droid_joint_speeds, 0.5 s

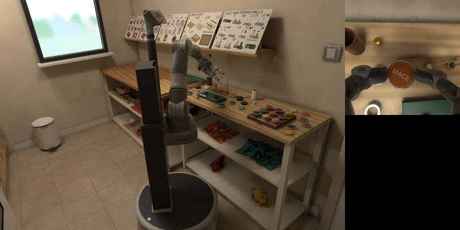R joints -75 30 -5 79 -48 61 134, 400 640 140, 55 21 -81, 43 -90 6, 38, tips 0 -34 158, 30 126 155, 0 27 161, -30 117 164. Torso joints 566. Base. Camera 3 -1243 675, 2 91 -42, 100 -5 -8

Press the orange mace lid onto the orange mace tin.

[0.13, -0.32, -0.10, 0.54, 0.05, -0.13, 0.18, 0.85, 0.000, 0.000, 0.000, 0.000, 0.000, 0.000, 0.000, 0.000, 0.000, 0.000, 0.000, 0.000, 0.000, 0.000, 0.000, 0.000]
